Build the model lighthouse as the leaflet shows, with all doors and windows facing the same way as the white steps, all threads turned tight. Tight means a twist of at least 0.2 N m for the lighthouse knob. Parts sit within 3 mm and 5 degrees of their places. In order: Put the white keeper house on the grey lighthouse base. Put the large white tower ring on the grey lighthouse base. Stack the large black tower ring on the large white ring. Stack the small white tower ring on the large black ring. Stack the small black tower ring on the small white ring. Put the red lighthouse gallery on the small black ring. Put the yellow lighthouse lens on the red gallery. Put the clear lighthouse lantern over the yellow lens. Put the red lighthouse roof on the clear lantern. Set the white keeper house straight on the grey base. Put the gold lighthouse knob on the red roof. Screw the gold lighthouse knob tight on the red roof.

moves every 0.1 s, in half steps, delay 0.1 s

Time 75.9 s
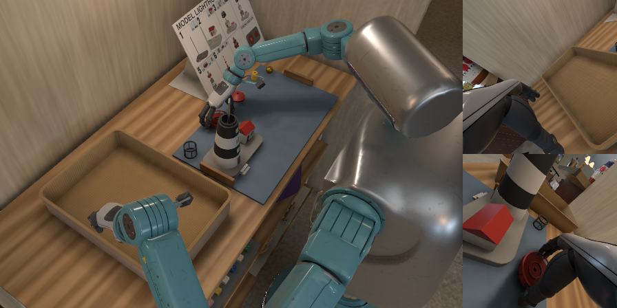C551 R499737484500600500421500439088t515495624i522599625m504598626e585669502 L455683343500600500585500447096t515512623i521394624m504394625e510665273

Rt500503500i500496500m500498500
Rt500505500i500494500m500496500
Rt500505500i500494500m500496500
Rt500505500i500494500m500496500
Rt500505500i500494500m500495500
Rt500505500i500494500
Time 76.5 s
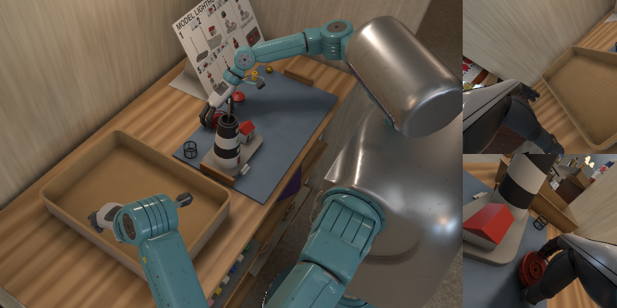C551 R499737484500600501421500439075t515502624i521590625m504593626e585669502 L455683343500600500585500447096t515512623i521394624m504394625e510665273

Rt500505500i500494500m500495500
Rt500499500i500499500m500495500
Rt500499500m500495500
Rm500499500
Rt500507500i499496500
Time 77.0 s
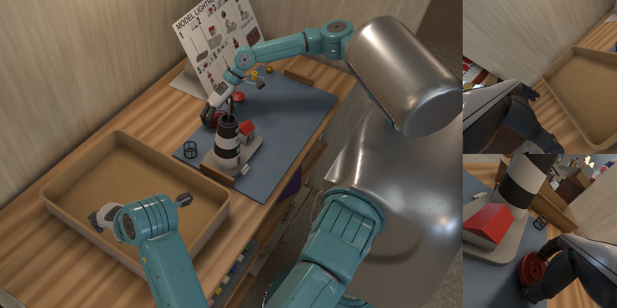C551 R499737484500600501421500439069t515503624i521587625m504588626e585669502 L455683343500600500585500447096t515512623i521394624m504394625e510665273

Rt500513500i499492500m500498499
R500498500t500516500i500490500m500496499
R500492500i500490500
R500484500t501515500i500489500m500495500
R500464498500496500500
R499444494500490500500e498468504
R501420488500480498500
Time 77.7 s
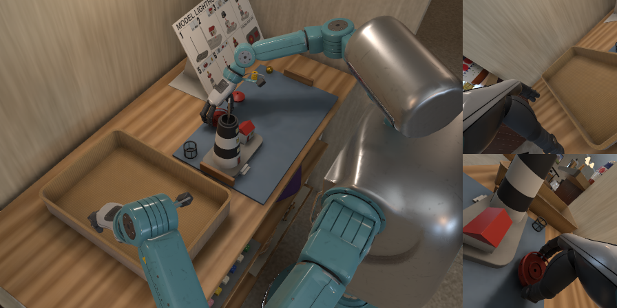C551 R499732483500600501422500437067t515505624i522587625m504587625e585665503 L455683343500600500585500447096t515512623i521394624m504394625e510665273

R504406479500472498500
R505396467498466500500
R506392459498462500500e483454492
R506392457500460500500e476450486
R506392457500460498500e468452479
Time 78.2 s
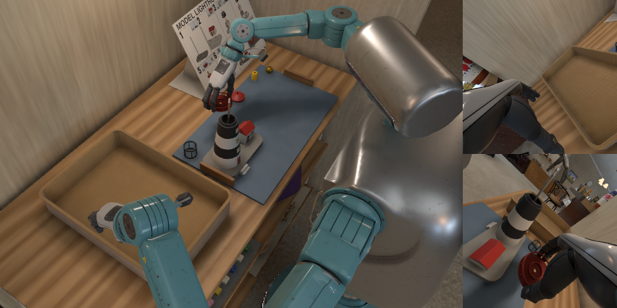C551 R500706476499600500443500418067t515505624i522586625m504587625e582654501 L455683343500600500585500447096t515512623i521394624m504394625e510665273

R507392455500460498500e465454475
R507392455500460498500e465450469
R507394455500460500500
R507396451500460500500
R508412443500460498500
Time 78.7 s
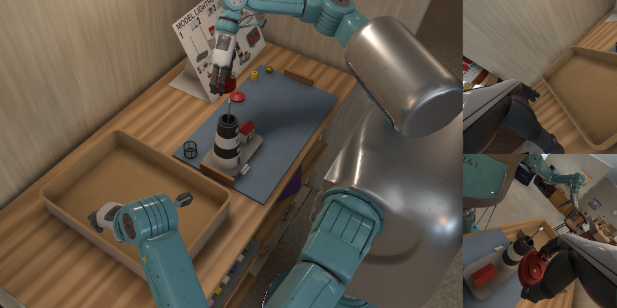C551 R502678464500600500476500403067t515505624i522586625m504587625e572642493 L455682343500600500585500447096t515512623i521394624m504394625e510665273

R511430432500460498500
R512460426500464500500
R512484424500468500500e477486470
R510506439500476500500
R508516457500486500500
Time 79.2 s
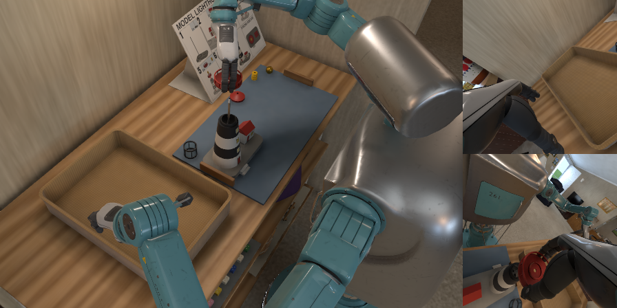C551 R505666446500600500509500400067t515505624i522586625m504587625e565637484 L455683343500600500585500447096t515512623i521394624m504394625e510665273

R504518477500494498500
R501512492
R500508500
R500504502498500500500
hold
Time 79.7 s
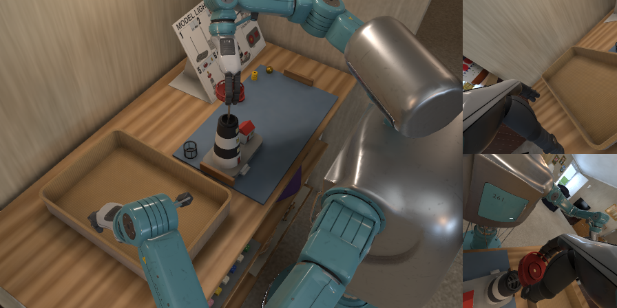C551 R506669442501600501513501401067t515505624i522586625m504587625e564639484 L455683343500600500585500447096t515512623i521394624m504394625e510665273

hold
R500504498500500502500
R500508498
R502512500500500502500
R502516500498500502500
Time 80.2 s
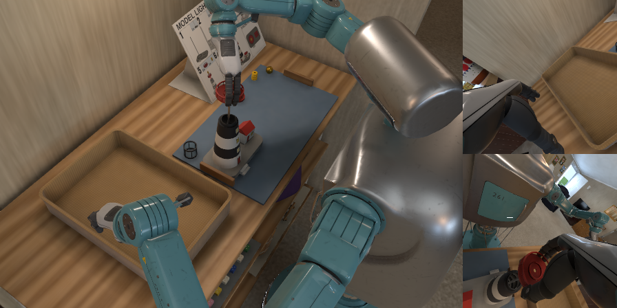C551 R506670442500600500513500401067t515505624i522586625m504587625e565640485 L455683343500600500585500447096t515512623i521394624m504394625e510665273

R500520500
R500524500
R500536500
R500548500e505518510
R500558500
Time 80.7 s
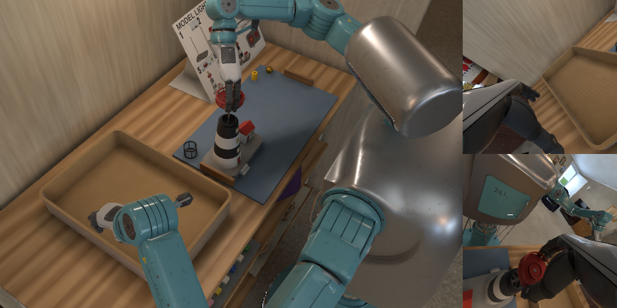C551 R506678442499600499513499401067t515505624i522586625m504587625e565644487 L455683343500600500585500447096t515512623i521394624m504394625e510665273

R500560500
R500554500
R500544500
R500528500
R500516500
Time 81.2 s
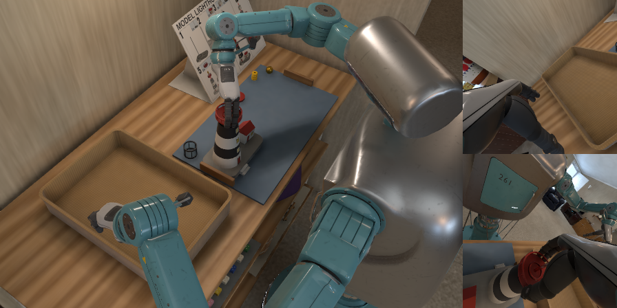C551 R506690442499600499513499401067t515505624i522586625m504587625e566650489 L455683343500600500585500447096t515512623i521394624m504394625e510665273

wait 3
Rt501511500i499492500m501497500
Rt500504500i500497500m500499500
Rt500499500i500501500m500501500
Rt500499500i500501500m500501500
Rt500498500i500502500m500502500
Rt500498500i500502500m500503500
Rt500494500i500507500m500507500
Rt500495500i500507500m500507500
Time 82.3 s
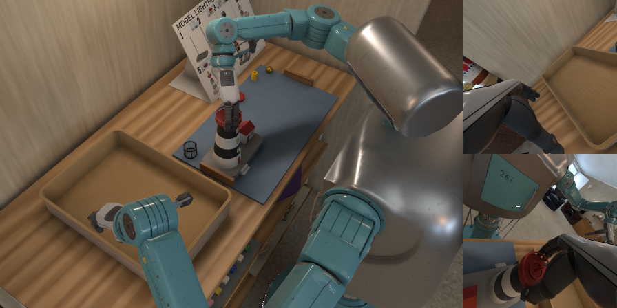C551 R506692442499600499513499401073t515501624i522590625m504590626e566651489 L455683343500600500585500447096t515512623i521394624m504394625e510665273

Rt500497500
hold
Rt500498500i500503500m500503500
R500492500t500495500i500506500m500506500
R500482500
R500462500500506500500
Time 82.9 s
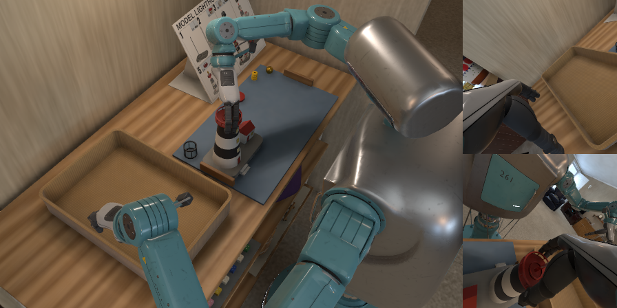C551 R506691442499600499513499401092t515494624i522601625m504600626e566650489 L455683343500600500585500447096t515512623i521394624m504394625e510665273

R500444500500514500500t500504500i499496500m500497500e510462503
R500422500502526500500t500510500i499490500m500491500
R500410502500538500500t500512500i500488500m500489500
R503412512500548500500t500511500i500489500m500489500
R507422527500554500500t500511500i500489500m500488500
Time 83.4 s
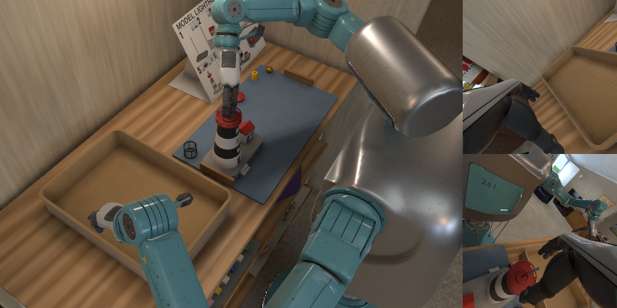C551 R506676442499600500496500400077t515501625i521592625m504594626e569641490 L455683343500600500585500447096t515512623i521394624m504394625e510665273

R513444551500556500500t500512500i500488500m500488500e562462534 Le500498500
R518466573500556500500t500511500i500489500m500488500e577474540
R521486590500558500500t500510500i500494500m500493500e579488542
R524496600500558500500t500502500i500495500m500494500e583494540
R525498602500556500500t500502500i500496500m500496500
